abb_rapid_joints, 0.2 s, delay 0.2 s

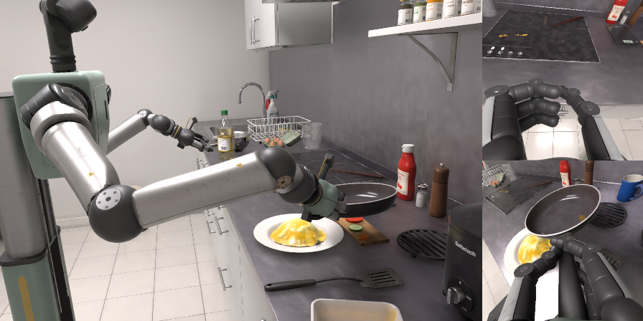R joints 38 55 -18 78 -64 10 142, 686 -348 180, 59 64 -50, 68 -72 -12, 12, tips 0 -9 144, 23 -9 140, 0 21 147, -23 0 145. L joints -23 35 48 125 -65 -23 156, 486 483 155, 84 -6 -54, -7 -100 1, 0, tips 0 0 145, 23 -11 109, 0 -11 108, -23 -11 109. Torso joints 821. Base. Camera 325 -1169 531, 17 95 -25, 98 -19 -5
T_ROB_R: MoveAbsJ [37.5,54.5,-18.0,78.5,-63.7,10.0,142.3], vmax, fine, tool0;
T_ROB_R: g_MoveTo 11.9;
T_ROB_R: Set_thumb [0.0,-8.5,144.1];
T_ROB_R: Set_index [23.0,-9.2,139.9];
T_ROB_R: Set_middle [0.0,21.0,146.5];
T_ROB_R: Set_ring [-23.0,0.4,144.6];
T_ROB_L: MoveAbsJ [-23.2,35.4,48.5,124.6,-64.5,-22.8,155.8], vmax, fine, tool0;
T_ROB_L: g_MoveTo 0.0;
T_ROB_L: Set_thumb [0.0,-0.5,145.4];
T_ROB_L: Set_index [23.0,-11.3,108.6];
T_ROB_L: Set_middle [0.0,-11.3,108.0];
T_ROB_L: Set_ring [-23.0,-11.3,108.6];
Set_torso [821.4];
Set_base [0.0,0.0,0.0];

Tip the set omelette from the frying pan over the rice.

T_ROB_R: MoveAbsJ [31.1,51.0,-13.9,82.1,-58.6,8.9,148.2], vmax, fine, tool0;
T_ROB_R: g_MoveTo 0.0;
T_ROB_R: Set_thumb [0.0,8.6,136.2];
T_ROB_R: Set_index [23.0,-9.3,139.9];
T_ROB_R: Set_middle [0.0,-1.4,137.1];
T_ROB_R: Set_ring [-23.0,-19.1,131.3];
T_ROB_L: MoveAbsJ [-23.3,35.3,48.6,124.7,-64.5,-22.7,155.7], vmax, fine, tool0;
T_ROB_L: Set_thumb [0.0,-0.5,145.5];
T_ROB_L: Set_index [23.0,-10.9,109.2];
T_ROB_L: Set_middle [0.0,-11.5,108.2];
T_ROB_L: Set_ring [-23.0,-10.9,109.2];
Set_base [0.0,-0.1,0.0];
